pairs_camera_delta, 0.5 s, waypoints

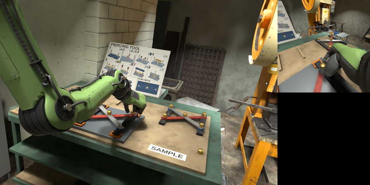R -23 76 864, -17 64 75, 98 1 21, 16, tips 15 25 124, 15 68 126, 6 44 68, -10 41 61. Base. Camera 427, 10 -94 -34

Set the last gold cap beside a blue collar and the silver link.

position x=+2 y=-12 z=-4 rotation rx=+0.2 ry=+0.7 rz=-0.4 grip=+1 thumb thumb_x=+0 thumb_y=-1 thumb_z=+0 index index_x=+0 index_y=+1 index_z=+0 middle middle_x=+0 middle_y=-1 middle_z=+5 ring ring_x=+0 ring_y=-1 ring_z=+5 | base forward=+0 left=+0 turn_left=+0.0
